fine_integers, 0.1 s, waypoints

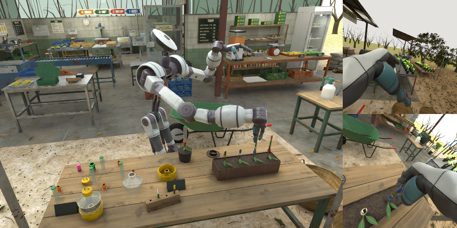R 890 -180 271, -2 1 -100, 16 99 0, 24, tips 21 37 153, 34 80 155, 9 82 154. L 591 450 713, 81 -20 -55, -49 -75 -44, 119, tips 21 13 152, 30 -130 154, 6 -130 154. Base. Camera 1054 -1535 1041, -48 77 -42, 85 52 -2
88969,-17958,27141,-2484,-31088,-79,2405,2106,3660,15341,3380,8036,15477,912,8174,15425,59069,45037,71347,-24409,10300,-14018,11900,2135,1350,15194,2995,-12958,15361,579,-13009,15448,0,0,0

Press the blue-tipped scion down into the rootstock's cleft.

88967,-17958,27539,-2483,-31088,-79,2354,2116,3599,15345,3466,8031,15484,910,8115,15444,59052,45005,71299,-24421,10297,-13988,11900,2132,1348,15194,2995,-12955,15362,579,-13005,15449,18,18,1
